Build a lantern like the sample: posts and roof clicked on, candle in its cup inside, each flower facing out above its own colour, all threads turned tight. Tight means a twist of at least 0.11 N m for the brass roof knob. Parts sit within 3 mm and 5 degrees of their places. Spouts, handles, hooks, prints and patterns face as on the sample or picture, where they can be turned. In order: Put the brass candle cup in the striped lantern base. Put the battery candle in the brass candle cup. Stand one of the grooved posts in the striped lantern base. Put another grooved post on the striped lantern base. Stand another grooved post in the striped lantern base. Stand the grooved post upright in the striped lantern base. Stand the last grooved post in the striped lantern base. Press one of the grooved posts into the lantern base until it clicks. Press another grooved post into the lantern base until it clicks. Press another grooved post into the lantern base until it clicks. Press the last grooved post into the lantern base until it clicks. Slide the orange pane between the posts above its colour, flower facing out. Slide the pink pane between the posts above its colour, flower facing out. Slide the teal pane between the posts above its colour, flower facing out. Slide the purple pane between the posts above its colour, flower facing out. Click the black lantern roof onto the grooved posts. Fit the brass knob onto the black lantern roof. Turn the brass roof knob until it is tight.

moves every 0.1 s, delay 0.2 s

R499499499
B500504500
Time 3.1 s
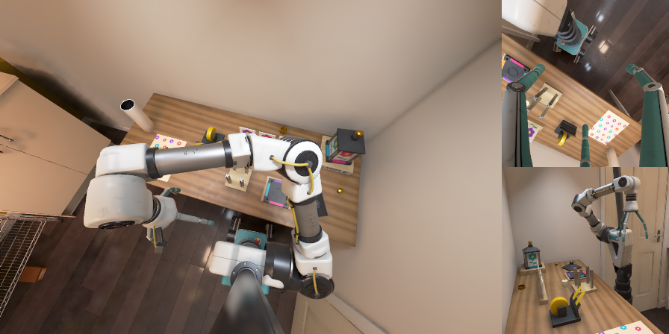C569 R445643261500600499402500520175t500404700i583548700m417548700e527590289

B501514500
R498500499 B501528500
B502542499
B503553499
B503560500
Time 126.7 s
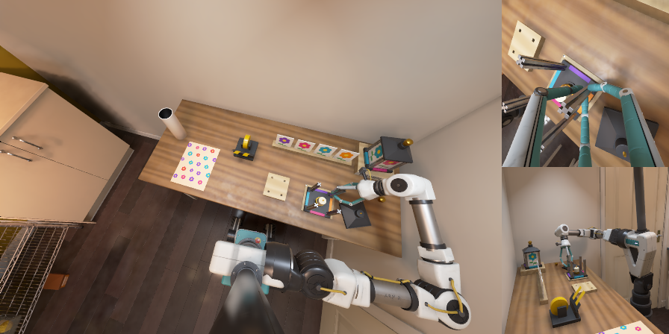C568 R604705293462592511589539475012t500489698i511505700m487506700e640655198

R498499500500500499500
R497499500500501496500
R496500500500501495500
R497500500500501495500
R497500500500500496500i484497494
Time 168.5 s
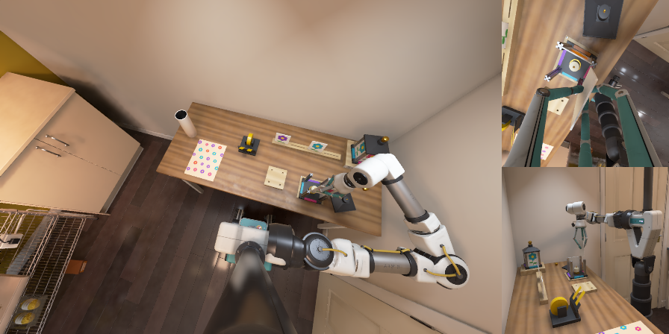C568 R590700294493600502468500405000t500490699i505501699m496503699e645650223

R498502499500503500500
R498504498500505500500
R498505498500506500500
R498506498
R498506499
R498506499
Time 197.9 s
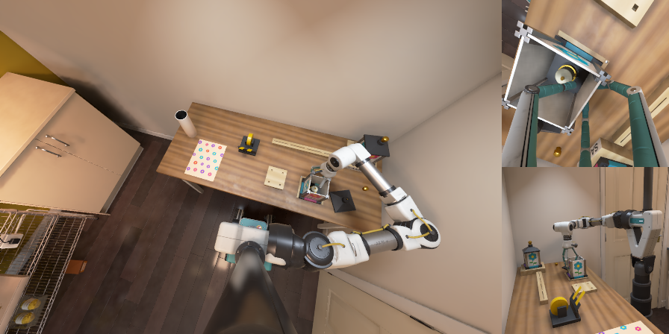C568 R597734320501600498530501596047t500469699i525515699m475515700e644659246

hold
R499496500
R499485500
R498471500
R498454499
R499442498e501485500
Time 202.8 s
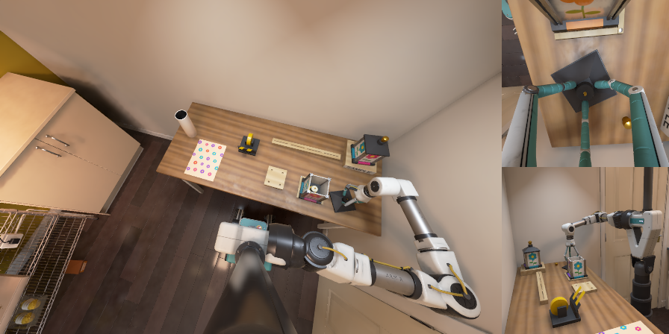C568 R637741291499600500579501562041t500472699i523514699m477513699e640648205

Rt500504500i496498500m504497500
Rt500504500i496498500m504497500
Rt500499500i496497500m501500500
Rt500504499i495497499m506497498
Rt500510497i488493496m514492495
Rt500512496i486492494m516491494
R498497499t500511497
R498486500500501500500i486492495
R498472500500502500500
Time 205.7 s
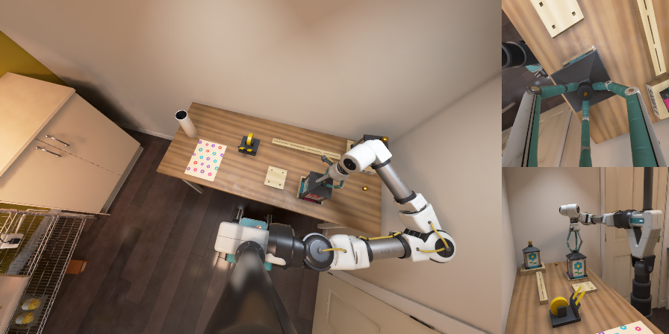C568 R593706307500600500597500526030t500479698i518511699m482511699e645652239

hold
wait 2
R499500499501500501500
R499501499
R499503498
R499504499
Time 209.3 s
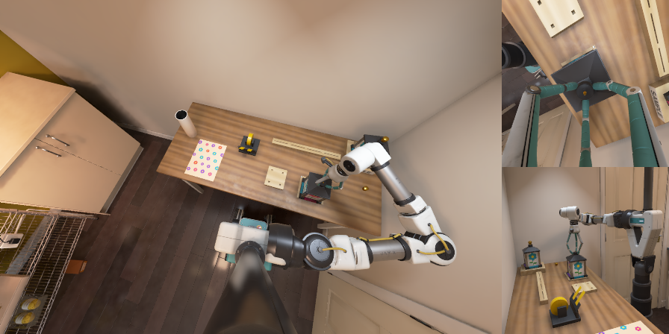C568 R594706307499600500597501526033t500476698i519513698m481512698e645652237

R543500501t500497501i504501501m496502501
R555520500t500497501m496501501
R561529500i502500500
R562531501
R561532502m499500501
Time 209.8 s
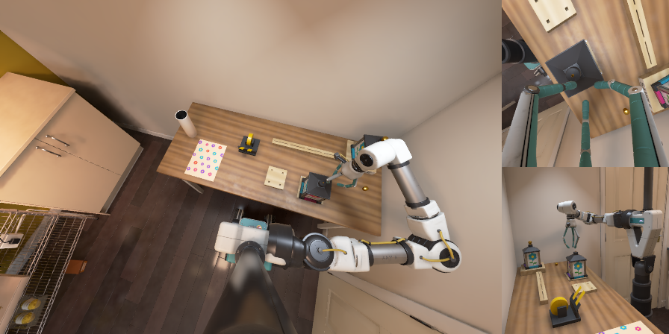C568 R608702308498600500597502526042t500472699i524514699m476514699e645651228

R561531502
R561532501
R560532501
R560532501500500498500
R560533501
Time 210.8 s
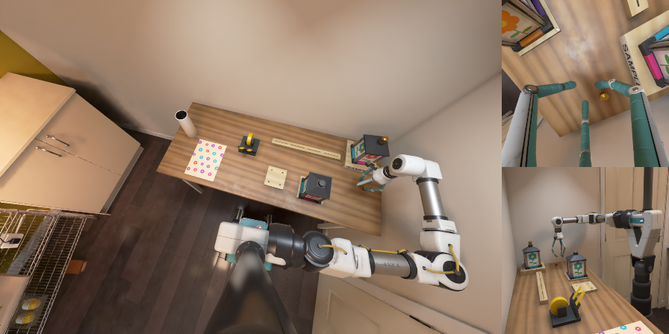C568 R659730309499600500597501526044t500472699i524514699m475514700e644652222

R531528500
R519523500
R508515500
hold
R500501499
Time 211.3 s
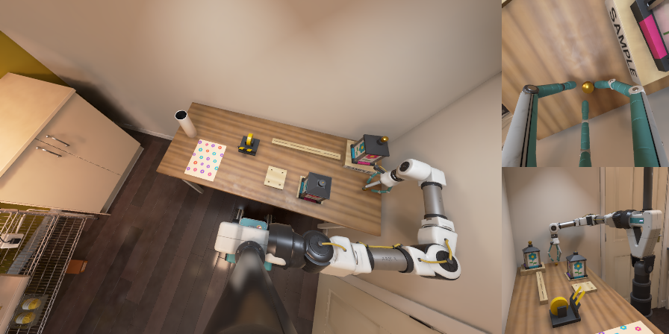C568 R674742309499600500597501526044t500472699i524514699m475514700e644655226

hold
hold
hold
R499503500
R500507500500500499500
R499511500
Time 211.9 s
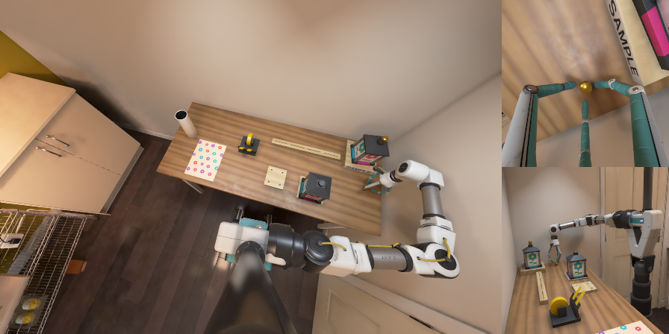C568 R675744309500600500597500526044t500472699i524514699m475514700e644655226

R499511500
R499510499
R499507499
hold
R498501500
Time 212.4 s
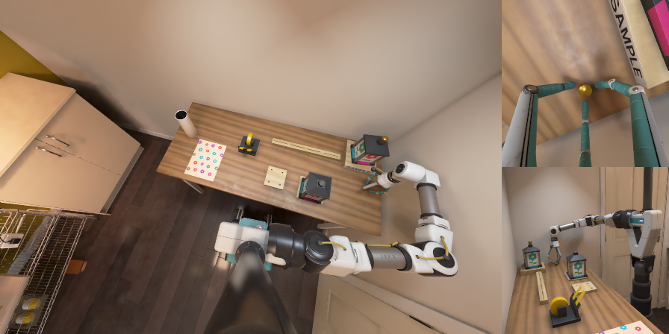C568 R675748309500600500597500526044t500472699i524514699m475514700e644656227

hold
hold
hold
Rt500502501i498499501m503499500
Rt500504501i496498501m505497500
Rt500504500i496498500
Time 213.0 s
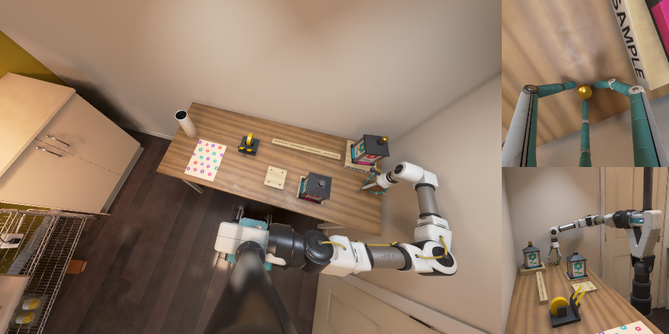C568 R675749309500600500597500526043t500472699i524514699m475514700e644656227

Rt500506500i495497500m505497500
Rt500506500i495497500m505497500
Rt500505500m505497500
Rt500506500i495497500m505497500
Rt500500499i495497500m500500499
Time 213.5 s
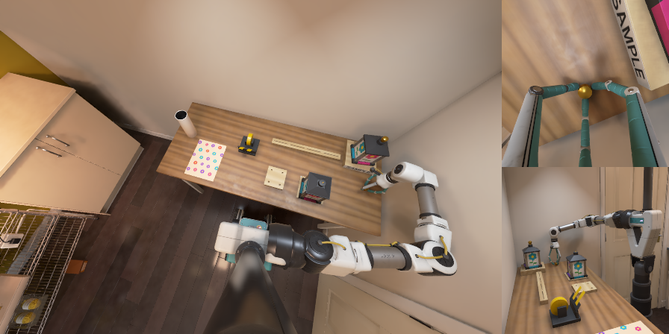C568 R675749309500600500597500526028t500480700i517510700m482510700e644656227

Rt500503499i496498499m504498499
Rt500508497i491494496m511494496
R499496499t500512497i488493495m515492495
R497486499
R494473499501498500500m514491495
R479464499501492500500i488493495
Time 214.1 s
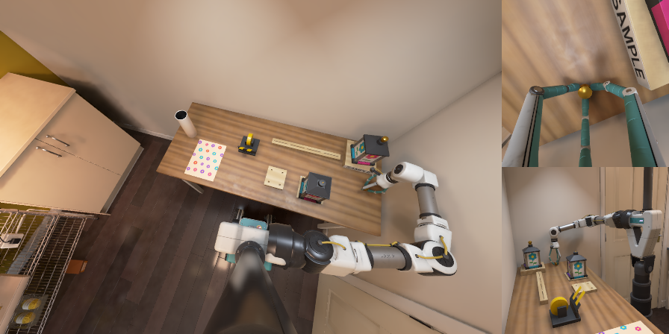C568 R675749309500600500597500526025t500481699i516509700m483510700e644656227

R464459498500485500500
R451459497500478500500t500511496i486492494m515490494
R445460497500474500500t500513496i484491494m517489494
R442461497500471500500t500514495i483490493m519488492
R441462497499469500500t500514496
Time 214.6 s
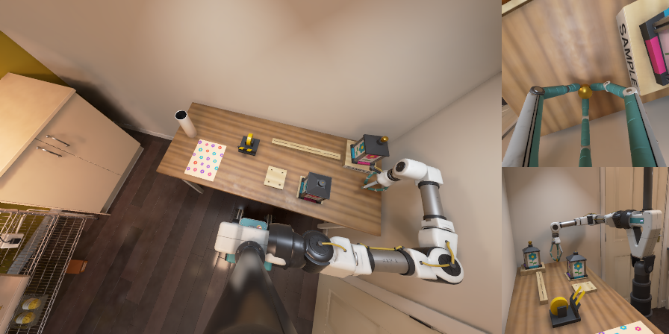C568 R664735309501600501591499542024t500482699i515509699m483510700e644652221

R441462497499467501500
R441463497499466501500m518488493
R442463497500465501500
R441464497500465501500
R441464497500465500500
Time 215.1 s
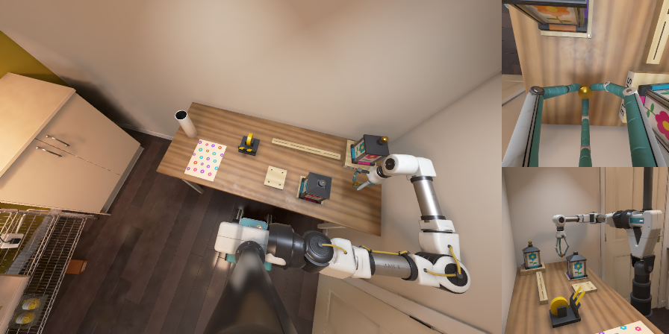C568 R640720309501600501562499578024t500482699i515509699m483510699e644650219

R441464497499465500500
R441464497499466500500
R441465497499468500500
R441466497500471501500
R441467497500473501500e501501534
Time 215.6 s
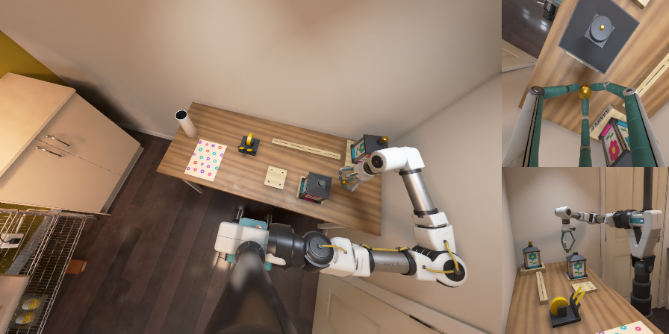C568 R617706308501600501517499598024t500482699i515509699m483510699e645651227

R446474497500478501500
R455484497499483500500
R470498497499490500500
R484509498
R494511498
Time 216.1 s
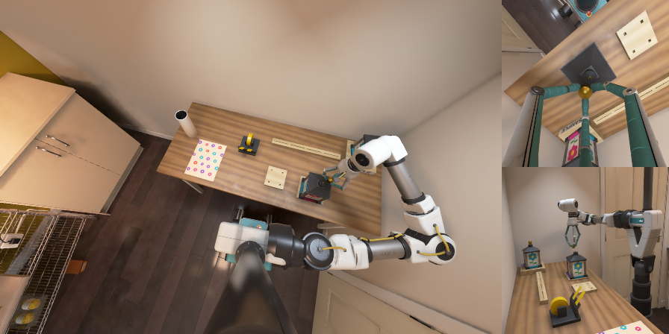C568 R596695307500600501484499599024t500482699i515509699m483510699e645652241

hold
hold
hold
hold
hold
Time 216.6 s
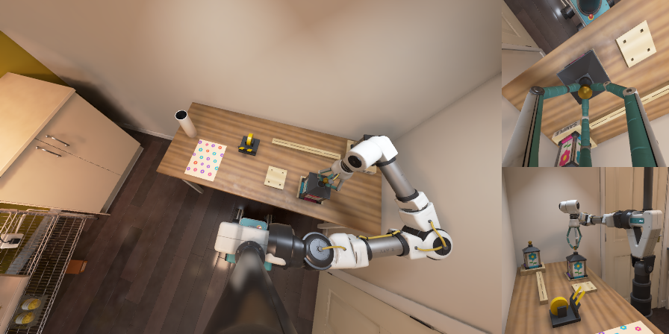C568 R593699307500600500482500598024t500482699i515509699m483510699e645653241

R498500499
R497501499
R497503499501499499500
R498505499
R498506499
R498506499500500500500
R498505499
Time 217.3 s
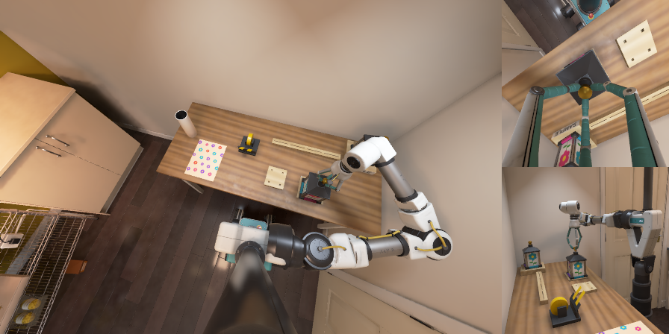C568 R593700307500600501481499598024t500482699i515509699m483510699e645653240

R499505499
R499498499
Ri483491494
hold
hold
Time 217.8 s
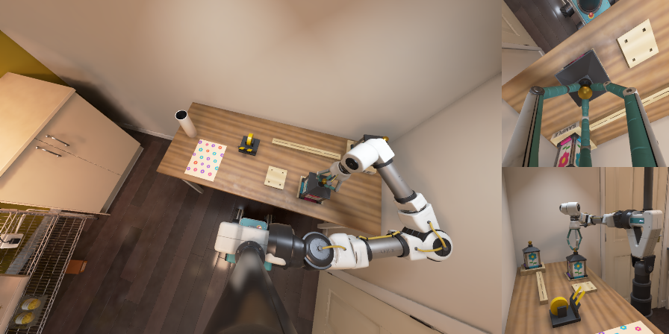C568 R593702307500600501481499598024t500482699i515509699m483510699e645654240

hold
hold
R499499500500523500500
R499499500500545500500
R498499500500563500500
R498499499501569500500
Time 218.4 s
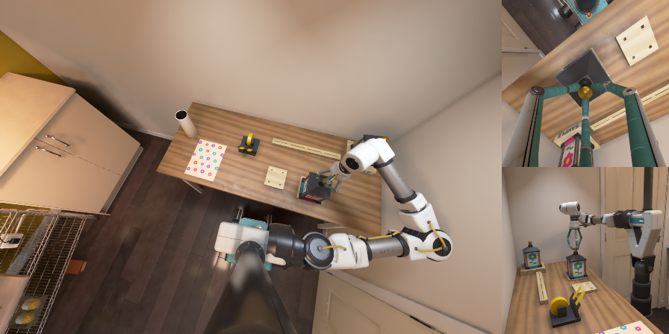C568 R593701307500600501501499600024t500482699i515509699m484510699e645654240

R499499499501571500500
R499499499501572501500
R499499499500572501500
R499500499500572501500
R498500499500572500500e501496495
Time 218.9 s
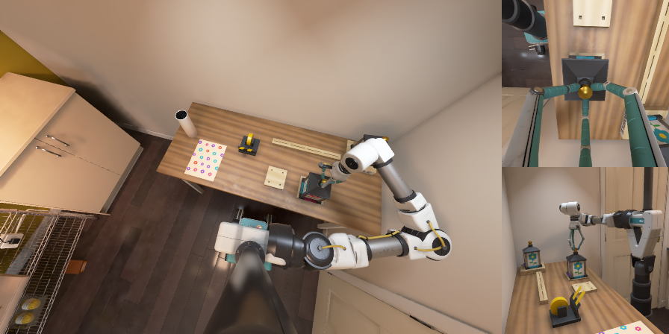C568 R593702307500600501584499554024t500482699i515509699m484510699e645654240

R498499499500572500500
R498499499501572500500
R498499499501572500500
R498500498501572500500
R498500499500572500500
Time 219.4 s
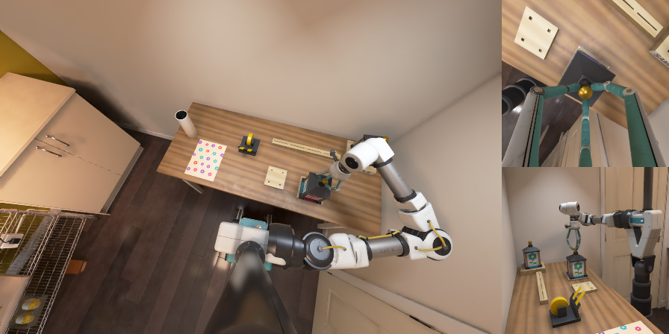C568 R593702307501600500590500456024t500482699i516509699m484510699e645653240

R498499499500572501500i482492494m518486493
R498499499500571501500
R498499499501571500500
R497500499501572500500
R497500499500572500500
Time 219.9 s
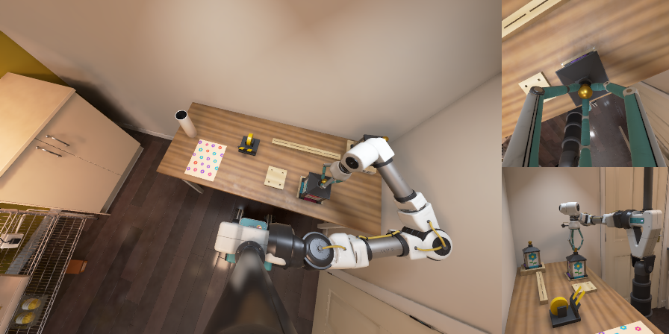C568 R593702307500600500510500401024t500482699i516510699m484510699e645654241

R498500499500572500500e501496494
R498499499500572501500
R498499500500572500500
R498500499501572500500
R498500500501572500500
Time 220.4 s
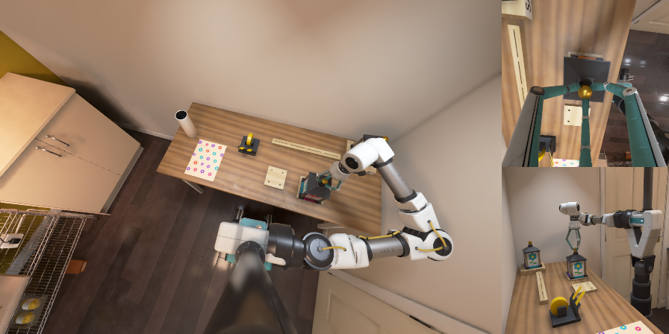C568 R593702307500600500420500439024t500482699i515509699m484509699e645653240

R498500500501572500500
R498500500500572501500
R498500500500571501500
R498500500500568501500
R498500500500549500500
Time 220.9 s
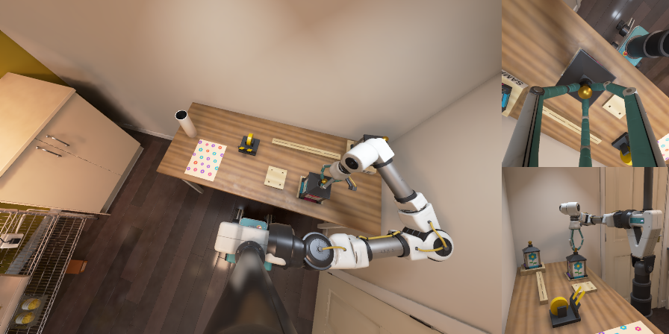C568 R593702307500600500407500536024t500482699i515509699m484509699e645653240

R498500500500528500500
hold
hold
hold
hold
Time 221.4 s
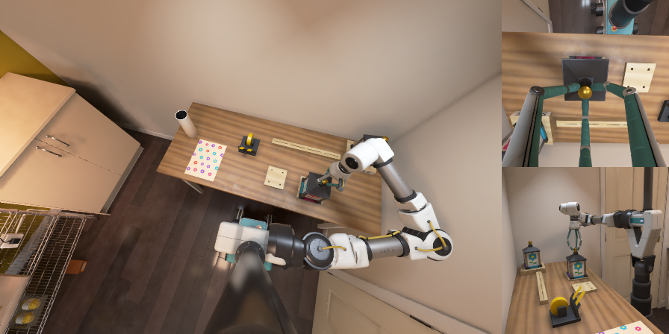C568 R593702307500600500431500572024t500482699i515509699m484509699e645653241

R499499499
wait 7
R498499500500498500500t500509497i488493496m513491495
R498500500500493500500t500503499i496498499m504497499
R498500500500475500500t500499500i501500500m499500500
R499500500500455499500t500499500i501501500m499501500
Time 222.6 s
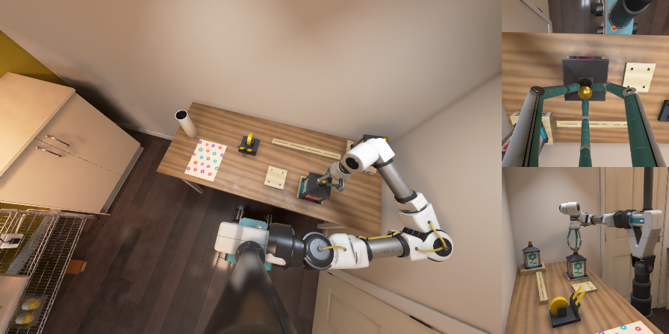C568 R593702307500600500430500571024t500481699i515510699m483509699e645653240

R499500500500440499500t500499500i502501500m499502500
R498499500500433499500t500498500i502501500m499502500
R498498499500432500500t500497500i503502500m497502500
R498498499500431500500t500497500
R499499499500431500500i502501500
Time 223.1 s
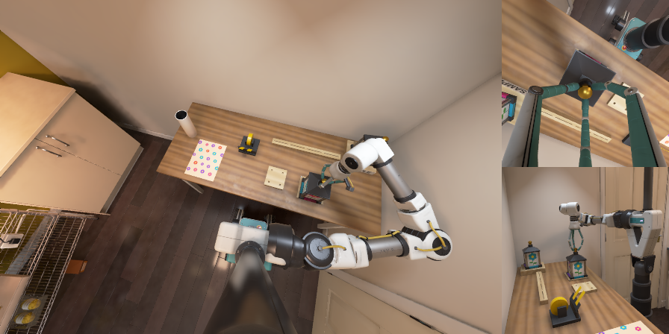C568 R593702307500600500401500511030t500478699i518511700m481511700e645654241

R499499499500431499500
R499499499500431499500i501500500
R498499499500431499500e500496496
R498499499500431499500i501500500
R498499499500431500500
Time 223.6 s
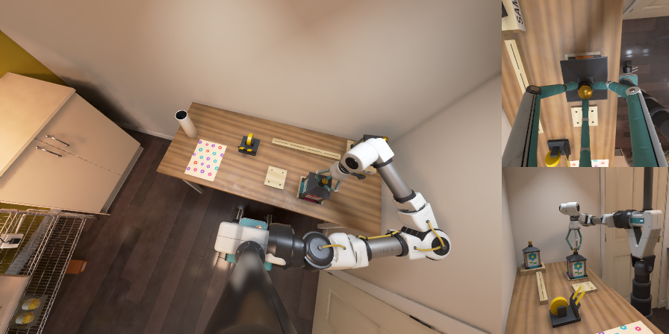C568 R593702307500600500436500423036t500476699i520513700m479512700e645654241

R499499499500431500500
R499499499500431500500
R499498499500431499500
R498498499500431499500
R498498499500431499500
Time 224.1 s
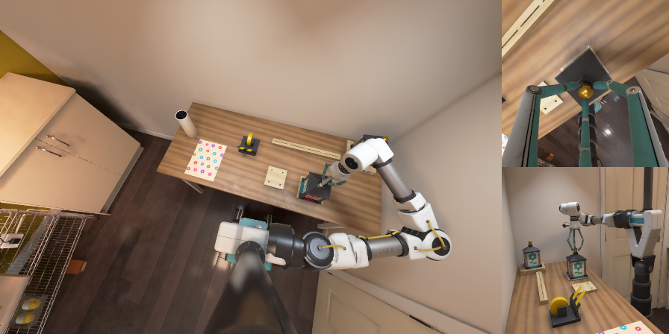C568 R593702307500600500528500404036t500476699i521513700m479512700e645654240

R498499500500432499500
R499499500500432500500
R498499499500431500500
R498499499499431499500e501497495
R498499499500431499500
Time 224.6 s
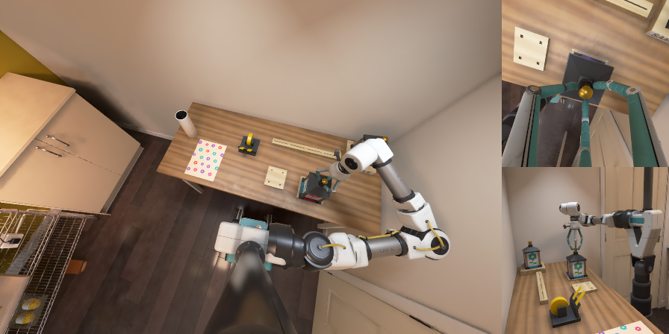C568 R593702307500600501595500469036t500476699i521513700m479512700e645655241

R499499499500431499500
R499499499500431500500
R499498499499431500500
R498498499499431499500
R498499500500431499500
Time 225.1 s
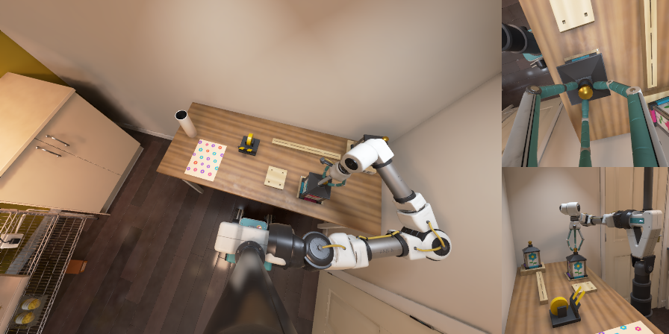C568 R593702307500600501579499562036t500476699i521513700m479512700e645654240

R498499500500431499500
R499499499500431500500
R499498499499435500500
R499499499500453500500
R498499499500474499500
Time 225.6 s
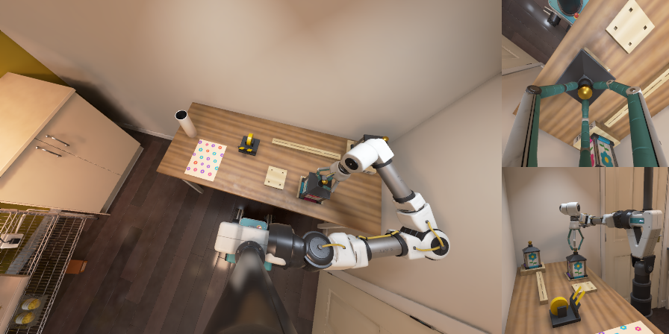C568 R593702307500600501493499600036t500476699i521513700m479512700e645655241

hold
hold
hold
hold
Rt500505500i495497500m505497500
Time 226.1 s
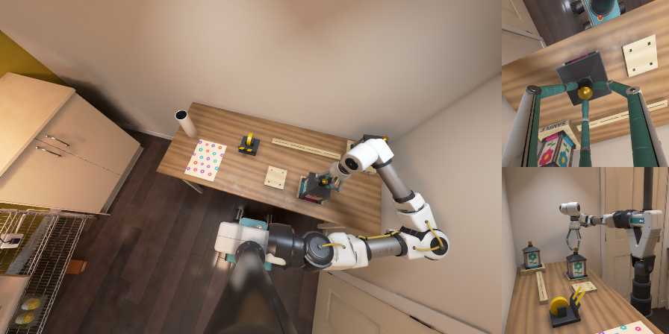C568 R593702307500600501462499592036t500476699i521513700m479512700e645655241

R499499500500502500500
R499499500500505500500t500505500i495497500
R499499500500511500500t500501500i495497500m501500500
R498499499500530500500t500502499i497498499m504498499e501496494
R498499499500549501500t500508497i490495496m510494496
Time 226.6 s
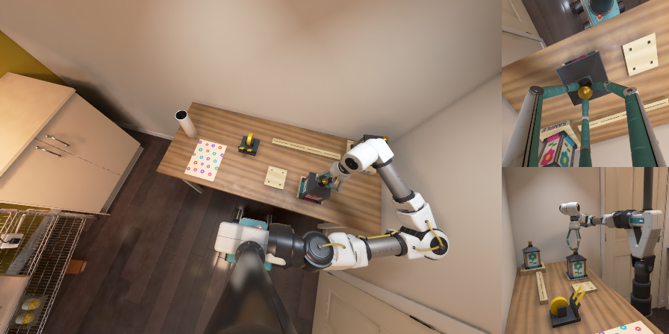C568 R593702307500600501466500594027t500480700i517510700m482510700e645656241

R498499499501564501500t500511497i487494495m513491495
R499499499501570501500i487495495
R499499499500573500500m512491496
R499499499500573501500i487495496m512490496
R498499499500573501500
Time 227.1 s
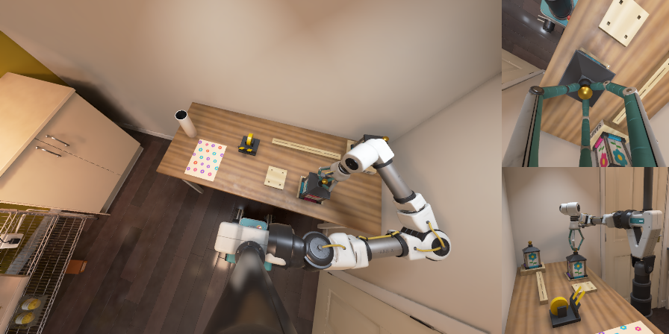C568 R593702307500600501547499588025t500481699i516509699m484511699e645655240

R498499499501573500500
R498499499500574500500e501496495
R498499499500574500500
R498499499501574501500t500509497i484494495m514488495
R498499498501573501500t500508497i486495495m512489495
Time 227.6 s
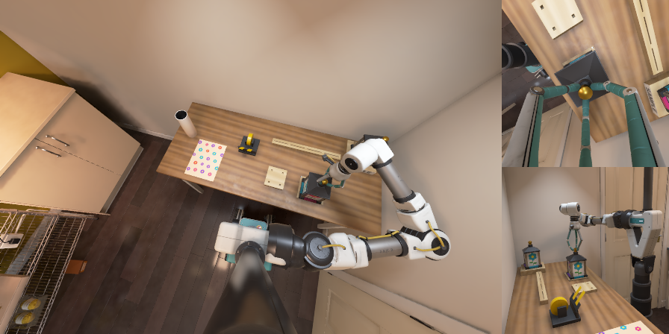C569 R593702307500600500600500504025t500482699i516509699m484511700e645654240

R498499498501573501500t500509497i484494495m514488494
R498499499500573501500t500511497i483493494m515487494
R498499499500573500500t500513496i481493493m516486493
R497499499500573500500
R497499499500573500500
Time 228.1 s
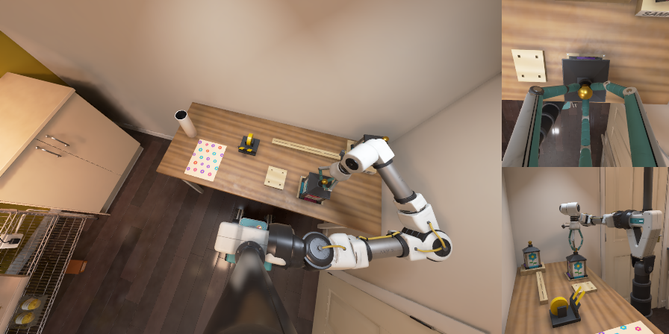C568 R593702307500600501554501416024t500482699i516509699m484510699e645654240

R497499499501573500500
R497499499501573501500e500495493
R497499499501573501500
R497499500501573501500
R497499500500573501500
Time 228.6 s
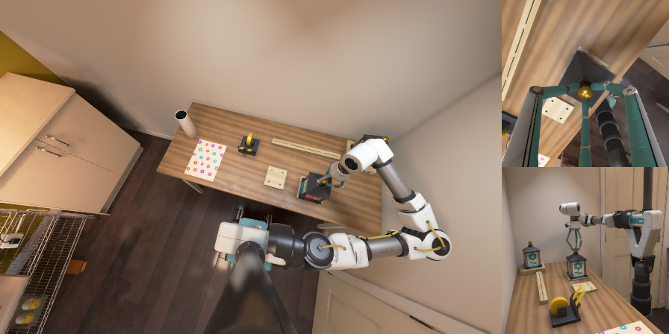C568 R593703307500600501456501410024t500481699i516509699m484509699e645654240

R497499500500573501500
R498499500500574500500
R498499500500574500500
R498499500500573500500
R498499500501573501500t500511497i483495495m515489494
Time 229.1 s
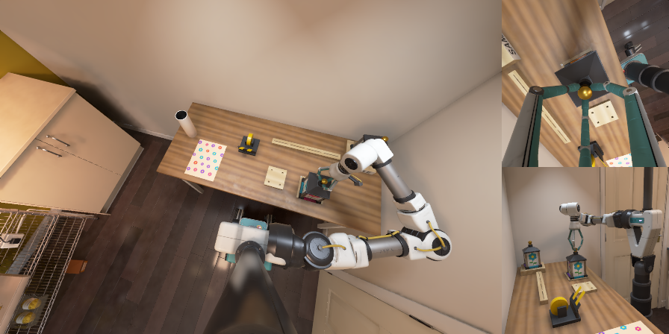C568 R593703307500600500400500493024t500481699i515509699m483509699e645654241

R498499500501569501500t500513496i481494494m517488493
R498499500501550500500
R498499500500528500500
Rt500508498i487497496m512490496
Rt500510497i486496495m514490495
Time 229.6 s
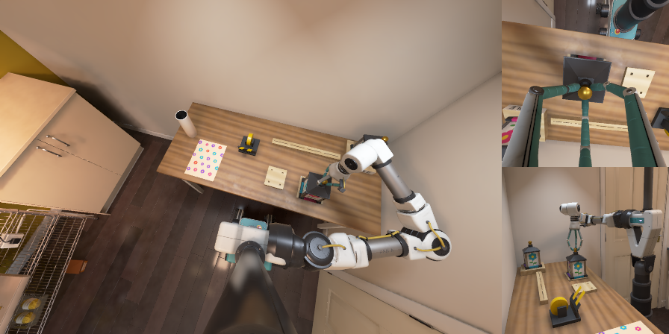C568 R593703307500600501428500569024t500481699i515509699m483509699e645654241

Rt500511497i484495495m516489494
R499499500t500513496i482493494m518488493
R499499500500499500500t500507498i491497497m509494497
R499499500500497500500t500499500i500501500m500500501
R499499500500485500500i501501500m499500500
R499499500500465500500t500498500i501501500m498501500e501496493
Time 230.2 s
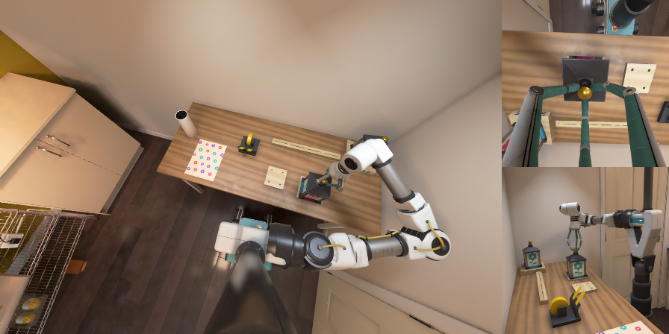C568 R593703307500600501429500570026t500481699i515510699m482509700e645654241

R499499500500447499500t500498500i501501500
R498498499500436499500t500498500i502501500m498502500
R498498499500433499500t500498500i502500500
R498499499500432500500t500499500
R499499499500431500500i502501500m499501500
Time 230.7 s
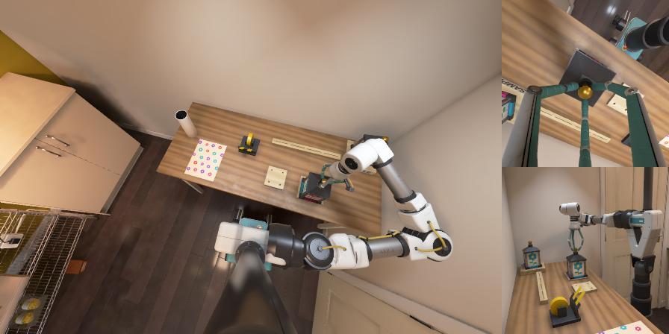C568 R593702307500600501400500510032t500477699i518512699m480511700e645653240

R499499499500431499500i502501500
R498499499500431499500
R498499499500431499500t500499501i501500500
R498498499500431499500
R499498499500431499500t500499500e500497495
